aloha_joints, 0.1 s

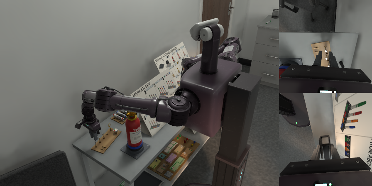R joints 96 80 -118 125 -71 -12 -134, 330 -324 84, 0 0 -100, 100 -5 0, 32. L joints 99 30 -130 64 -60 22 -146, 597 286 89, 0 0 -100, 100 -7 0, 22. Torso joints 724. Base. Camera -350 924 1084, 56 -63 -54, -77 -63 -7
[1.728, 0.518, -2.273, 1.126, -1.043, 0.381, -2.553, 0.20, 1.677, 1.400, -2.064, 2.189, -1.237, -0.209, -2.344, 0.29, 0.724, 0.000, 0.000, 0.000]

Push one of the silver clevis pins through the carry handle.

[1.710, 0.508, -2.274, 1.108, -1.031, 0.380, -2.553, 0.20, 1.677, 1.400, -2.064, 2.189, -1.237, -0.209, -2.343, 0.00, 0.724, 0.000, 0.000, 0.000]
